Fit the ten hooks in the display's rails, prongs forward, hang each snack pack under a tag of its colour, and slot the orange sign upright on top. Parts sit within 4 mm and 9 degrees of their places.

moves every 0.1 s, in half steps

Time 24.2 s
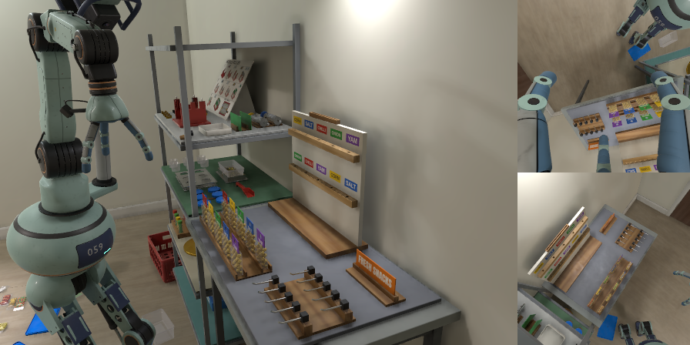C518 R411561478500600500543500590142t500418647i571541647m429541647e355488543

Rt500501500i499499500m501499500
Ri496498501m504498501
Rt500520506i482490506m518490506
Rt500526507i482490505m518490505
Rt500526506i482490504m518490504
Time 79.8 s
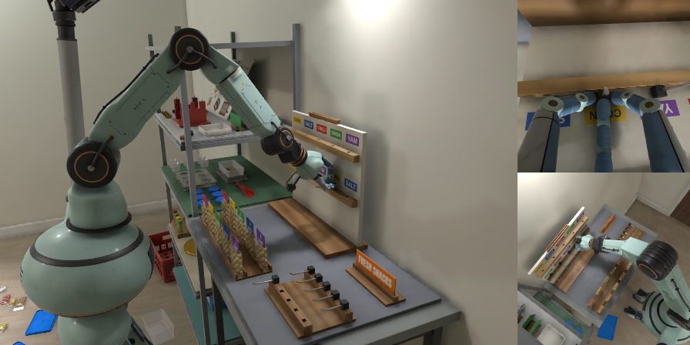C518 R553607550569563536496454589020t500477644i518512646m508495630e455503514

Rt500495500i504502500
Rt500498503i501500501
Rt500500503i500499501
Rt500502502
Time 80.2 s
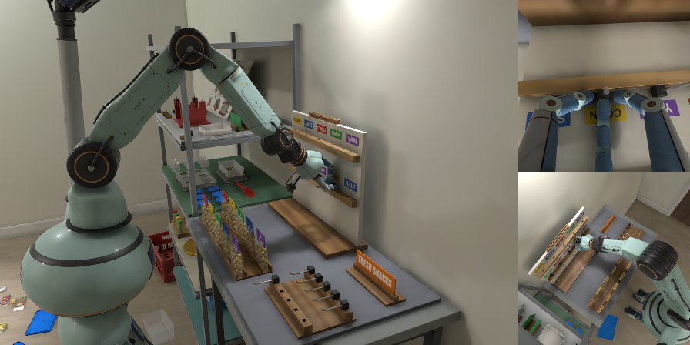C518 R553607550569563536496454589023t500474646i521513647m508495630e455503514

Rt500503501i499499500
Rt500501500i499499500
hold
Rt500499500
hold
R497498499
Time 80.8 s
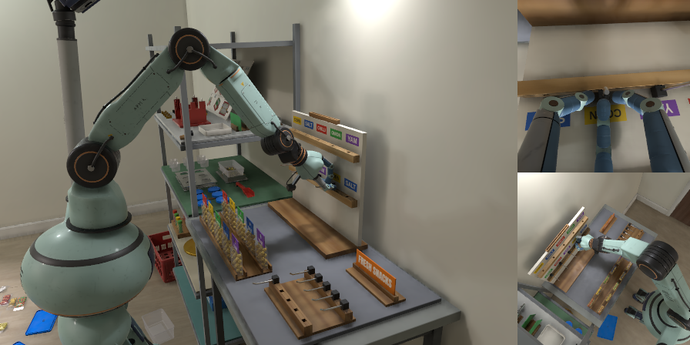C518 R553607550569563536496454589022t500476647i520512647m508495630e455503514

R487482495
R475466488
R465464478
R460470470
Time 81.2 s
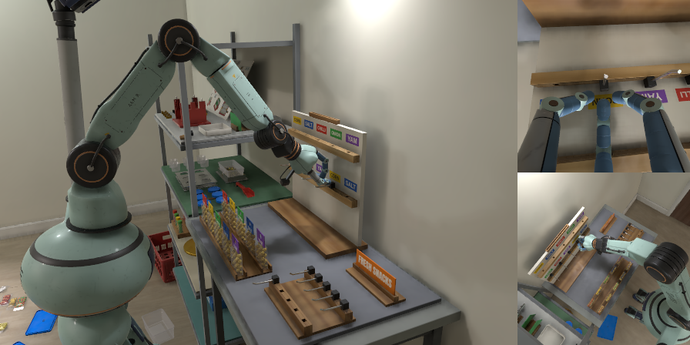C518 R547600546569563536496454589022t500475647i520512647m508495630e449497512

R455484456
R453502442
R453518428498500501500
R451528418
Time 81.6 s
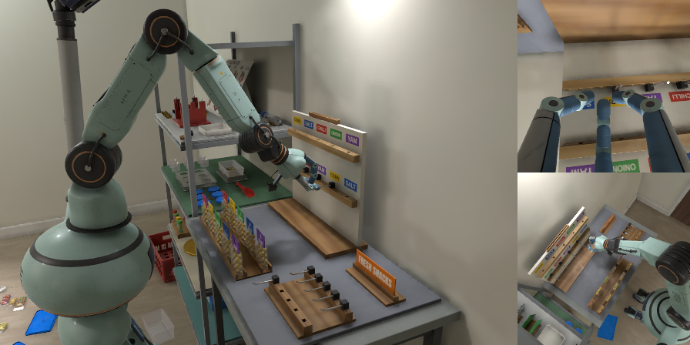C518 R537602533569563535496455589022t500475647i520512647m508495630e444492506

R449536416
R451542415499502503500
R453544414498502504500
R454546415497502502500
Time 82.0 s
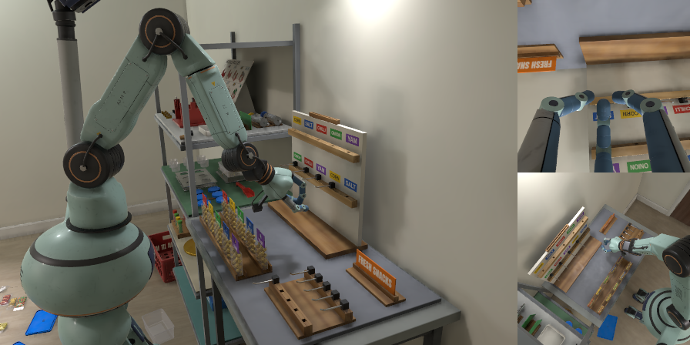C518 R526611514568565534497455589022t500475647i520512647m508495630e445493498

R455546417497502502500
R455546417497502502500
R454546415
R454546415498502501500
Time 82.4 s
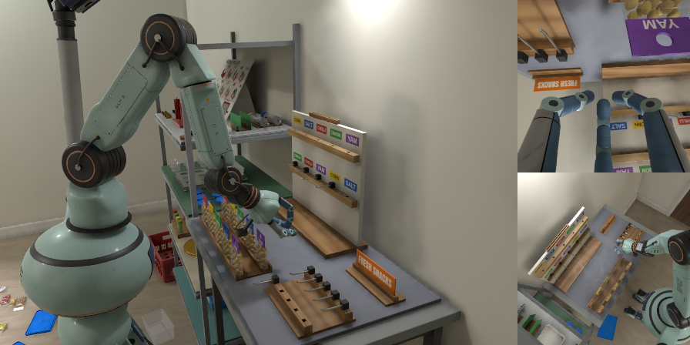C518 R516621496568566533499457590022t500475647i520512647m508495630e449496487

R454544415498502501500
R455542417
R458538425498502501500
R462534434
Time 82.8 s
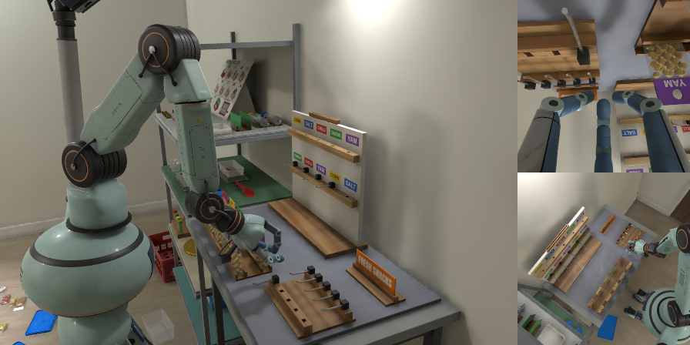C518 R507629479568566531500458591022t500475647i520512647m508495630e452502473

R469524448498500501500
R476518458
R487510477
hold
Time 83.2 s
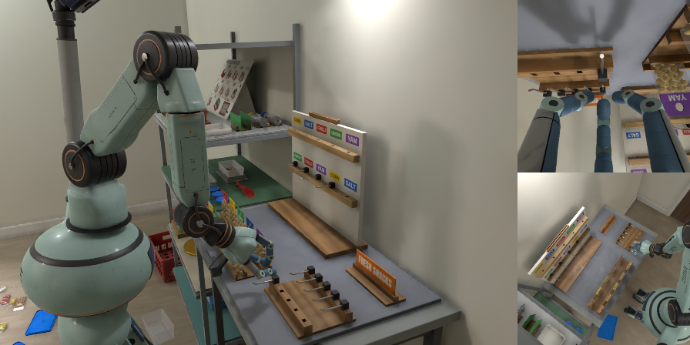C518 R503633472568567531500458591022t500475647i520512647m508495630e452506464

R500500500
hold
R500502500
R504514502
R508526504
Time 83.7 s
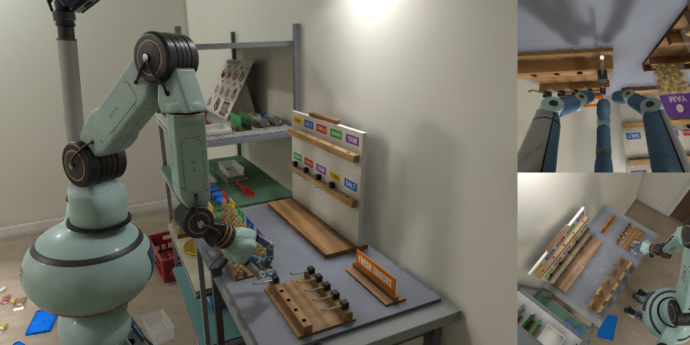C518 R503634472568567531500458591022t500475647i520512647m508495630e452507464

R508534504
R506534501
R503528501
R501520502
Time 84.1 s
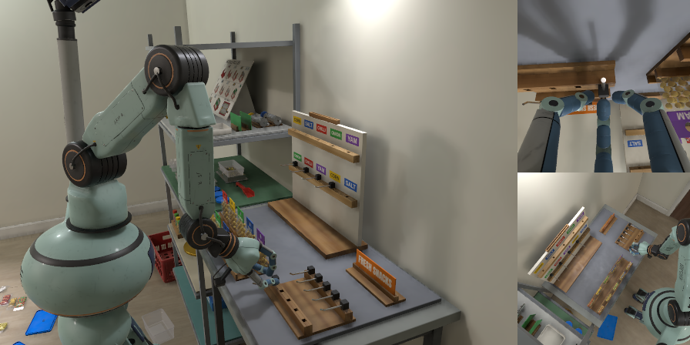C518 R504641472568567531500458591022t500475647i520512647m508495630e457513462

R500510500
hold
R500500500
hold
Rt500509500i494496500
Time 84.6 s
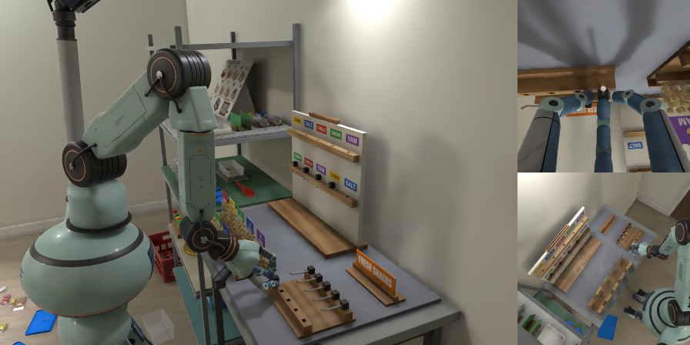C518 R504642472568567531500458591022t500475647i520512647m508495630e458514462

hold
hold
hold
Rt500503499i497498499
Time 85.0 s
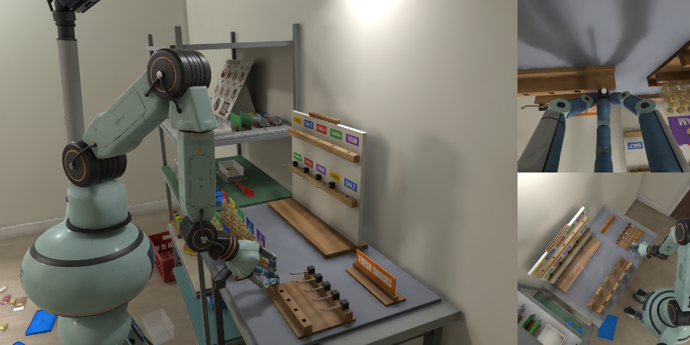C518 R504642472568567531500458591013t500483647i515509647m508495630e458514462

Rt500505499i495497499
Rt500506498i494496498
Rt500506498i494495497
Rt500506497i494493496
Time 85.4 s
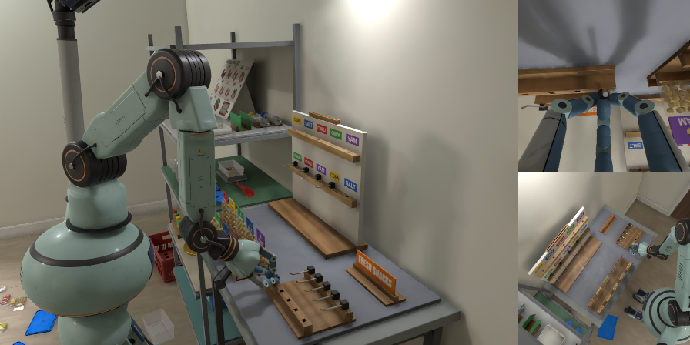C518 R504642472568567531500458591011t500485647i514509648m508495630e458514462

Rt500506496i493492495
hold
hold
hold
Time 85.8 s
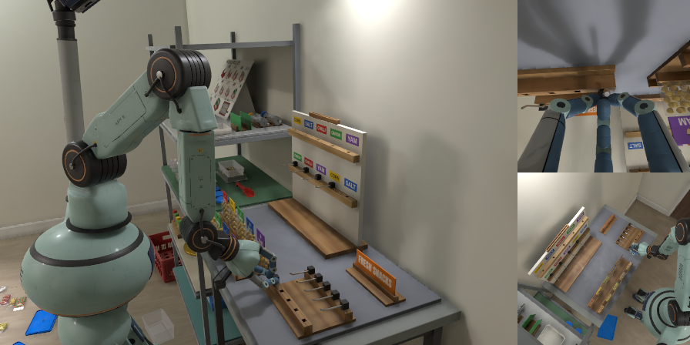C518 R504642472568567531500458591011t500484646i513509647m508495630e458514462

R500476500
R503454501
R508442509
R520446518
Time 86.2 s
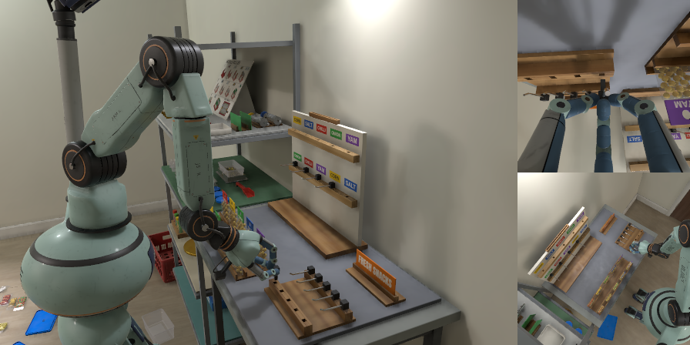C518 R505634473568567531500458591011t500484646i512509647m508495630e453507465

R534448532499500498500
R548448545501500497500
R559450557502498496500
R564450565
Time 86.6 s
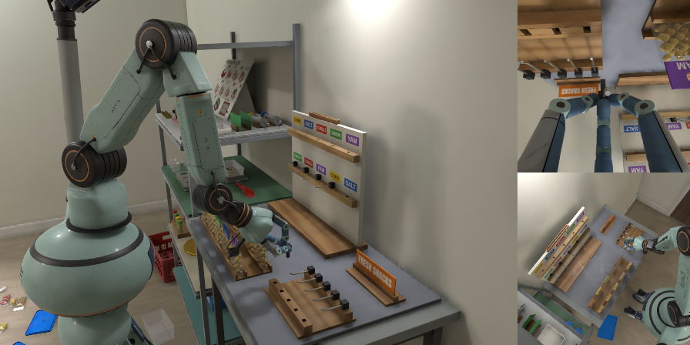C518 R515623482569566531499458591011t500484646i512509647m508495630e450499477

R566452571502498496500
R567454573502498496500
R565456574502496496500
R564458575503496493500
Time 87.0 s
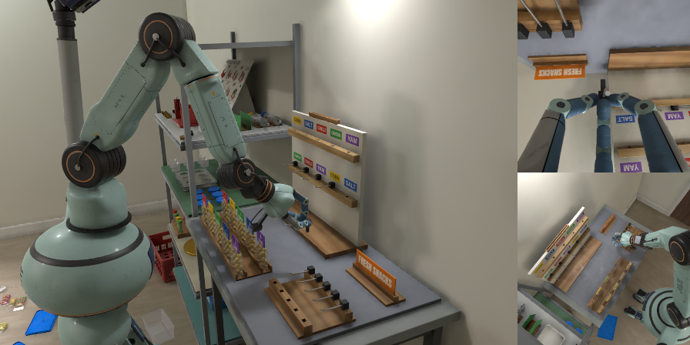C518 R529613498569564533496457590011t500484646i512509647m508495630e448496488

R564458575503498493500
R563458578502498496500
R563460578502498496500
R562464576502498496500
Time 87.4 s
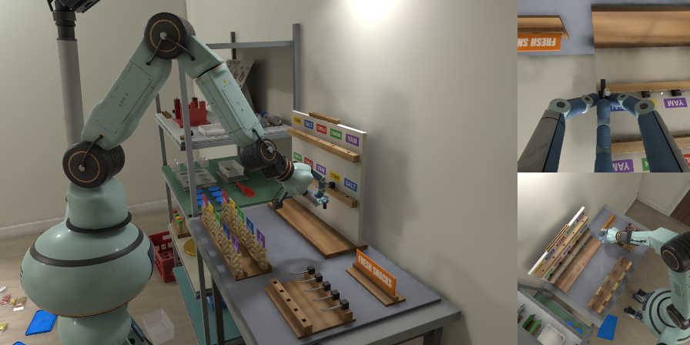C518 R543603515571561535493456589011t500484646i512509647m508495630e449495497

R561474567
R559484554
R553494539501500497500
R543502524
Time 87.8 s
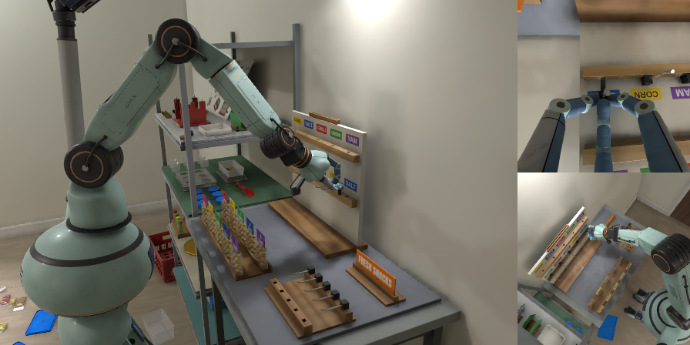C518 R556599527572560536492455589011t500484646i512509646m508495630e453499502

R527502511
hold
hold
hold
